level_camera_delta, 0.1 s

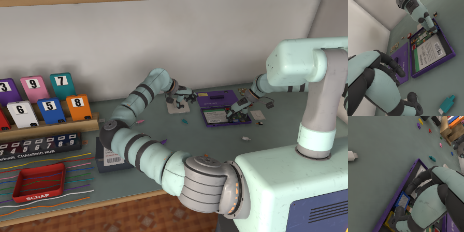R 275 675 793, 1 100 0, -99 1 -14, 15, tips 15 20 91, 15 58 92, 5 38 53. L 65 612 818, 16 98 8, -87 18 -46, 19, tips 14 -17 90, 14 -62 91, 6 -37 62. Base. Camera 683, 1 63 77, 100 -1 0

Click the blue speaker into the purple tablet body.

R500499500500500500501t500498500i500501500m500500500 L500500500500500500499t500500500i500500500m500500500 B500500500
